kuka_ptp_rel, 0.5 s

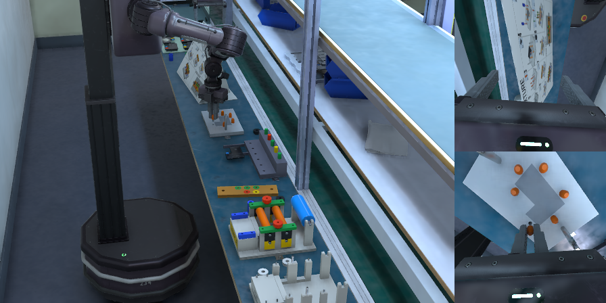R joints 78 23 -115 109 -65 -20 123, 328 -64 57, 0 0 -100, 77 -64 0, 11. L joints 149 69 -144 120 -84 17 -142, 391 348 316, 0 0 -100, -100 8 0, 110. Torso joints 776. Base. Camera -98 -2500 1238, 17 86 -48, 98 -20 0

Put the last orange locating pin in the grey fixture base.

R: PTP_REL {A1 -1.21, A2 -0.38, A3 -0.61, A4 -1.45, A5 1.18, A6 -0.75, A7 -1.14}
R: GRIP(0.0)
